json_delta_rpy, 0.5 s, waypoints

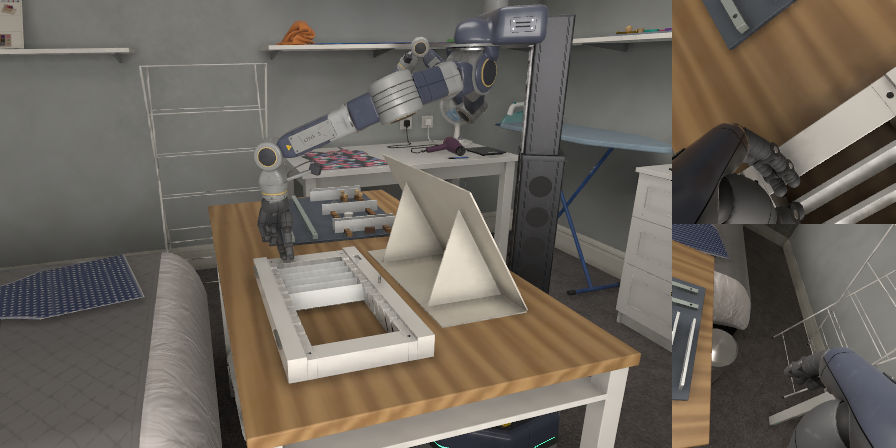R 399 -380 327, 0 0 -100, 100 0 0, 96, tips 15 -12 123, 21 106 124, 4 106 125, -13 107 122, -28 104 102. L 461 494 64, -33 45 -83, -46 69 56, 12, tips 16 -33 125, 24 -59 126, 7 -59 125, -10 -43 56, -22 -42 51. Base. Camera 32 1495 490, 28 -91 -31, -96 -29 -2

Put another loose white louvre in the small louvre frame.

{"right": {"position": {"x": -0.3, "y": -0.4, "z": 0.1}}, "left": {"position": {"x": 41.2, "y": -79.3, "z": 75.2}, "rotation": {"roll": -4.7, "pitch": -3.3, "yaw": -1.0}, "grip": 0.15, "thumb": {"thumb_x": -0.9, "thumb_y": 0.5, "thumb_z": 0.0}, "index": {"index_x": 0.0, "index_y": -2.0, "index_z": 0.0}, "middle": {"middle_x": 0.0, "middle_y": -2.0, "middle_z": 0.0}, "ring": {"ring_x": 0.1, "ring_y": 1.5, "ring_z": 6.7}, "little": {"little_x": 0.8, "little_y": 2.7, "little_z": 7.3}}, "base": {"forward": 0.1, "left": 0.0, "turn_left": 0.0}}
